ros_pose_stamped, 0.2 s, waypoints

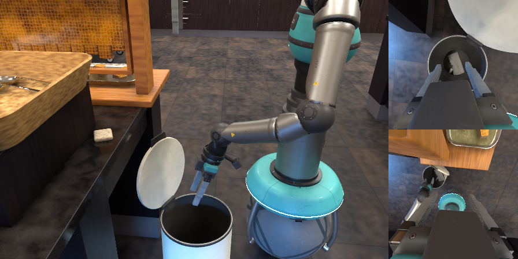R 439 22 930, 0 0 -100, 0 -100 0, 80. L 361 242 452, 34 8 -94, 21 -98 0, 61. Camera 271 1040 1116, 10 -88 -47, -99 -11 0
right_pose: {position: {x: 0.4385, y: 0.0221, z: 0.9295}, orientation: {x: -1.000, y: 0.000, z: 0.000, w: 0.000}}
right_gripper: {position: 0.0800}
left_pose: {position: {x: 0.3608, y: 0.2417, z: 0.4521}, orientation: {x: -0.978, y: -0.105, z: -0.178, w: 0.022}}
left_gripper: {position: 0.0609}

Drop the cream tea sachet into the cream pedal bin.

right_pose: {position: {x: 0.4385, y: 0.0222, z: 0.9296}, orientation: {x: -1.000, y: 0.000, z: 0.000, w: 0.000}}
left_pose: {position: {x: 0.3744, y: 0.2522, z: 0.5000}, orientation: {x: -0.975, y: -0.114, z: -0.190, w: 0.023}}
left_gripper: {position: 0.0719}
